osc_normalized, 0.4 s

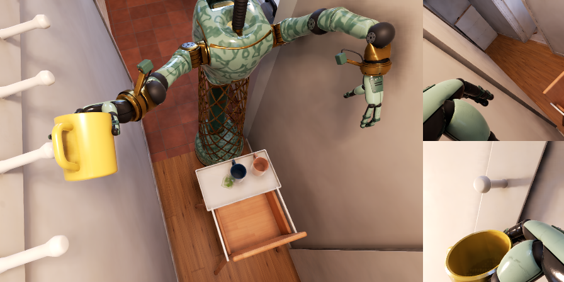R 500 -456 1615, 83 -11 55, -15 -99 3, 75, tips 13 -6 105, 16 86 105, 3 79 106. L 503 184 1374, 0 0 -100, -100 0 0, 81, tips 13 10 103, 18 -89 104, 3 -90 105. Camera 717 -322 1974, -37 13 -92, 30 95 2

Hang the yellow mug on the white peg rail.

[0.009, -0.048, -0.006, 0.000, 0.000, 0.000, -0.48, 0.000, 0.000, 0.000, 0.000, 0.000, 0.000, 0.000, 0.000, 0.000, 0.000, 0.000, 0.000, 0.000, 0.000, 0.000, -1.00, 0.000, 0.000, 0.000, 0.000, 0.000, 0.000, 0.000, 0.000, 0.000]
